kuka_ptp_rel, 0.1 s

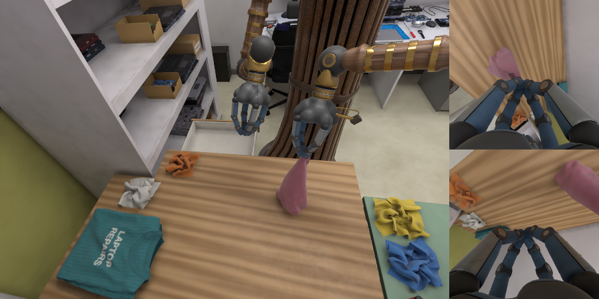R joints 2 21 -47 119 1 -110 -11, 591 91 1109, 45 12 -89, 45 82 34, 0, tips 0 -9 177, 14 0 180, 0 9 178, -13 0 180. L joints 68 89 -119 142 37 -77 -36, 533 306 1108, 45 13 -88, 44 83 34, 0, tips 0 9 179, 11 -1 180, 1 -11 179, -9 -1 179. Torso joints 543. Base. Camera 1010 542 1699, -38 -55 -74, -74 66 -11

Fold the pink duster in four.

R: PTP_REL {A1 0.50, A2 -0.42, A3 -0.18, A4 0.29, A5 -0.15, A6 0.49, A7 -0.82}
R: SET_thumb({thumb_x 0.0, thumb_y -5.1, thumb_z 1.6})
R: SET_index({index_x 5.1, index_y 0.0, index_z 0.7})
R: SET_middle({middle_x 0.1, middle_y 5.3, middle_z 0.7})
R: SET_ring({ring_x -5.4, ring_y 0.6, ring_z 1.1})
L: PTP_REL {A1 0.30, A2 -0.34, A3 0.42, A4 0.03, A5 0.22, A6 -0.12, A7 0.67}
L: GRIP(0.0)
